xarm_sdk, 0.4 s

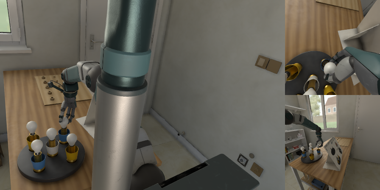R 678 37 156, -38 46 -80, 52 -61 -60, 38, tips 15 19 124, 22 72 125, 4 72 125. Base. Camera -235 280 796, 71 -55 -44, -55 -82 14
arm.set_servo_cartesian([678.0, 37.4, 156.4, -143.1, -0.2, 40.1])
arm.set_gripper_position(339)
arm.move_thumb(15.0, 18.8, 124.2)
arm.move_index(21.6, 72.2, 125.3)
arm.move_middle(4.2, 72.1, 124.8)
base.move(0.0, 0.0, 0.0)

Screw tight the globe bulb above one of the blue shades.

arm.set_servo_cartesian([675.2, 36.6, 155.0, -142.8, 0.1, -12.3])
arm.set_gripper_position(208)
arm.move_thumb(16.7, 32.8, 121.5)
arm.move_index(20.3, 65.2, 123.5)
arm.move_middle(4.3, 68.3, 123.9)
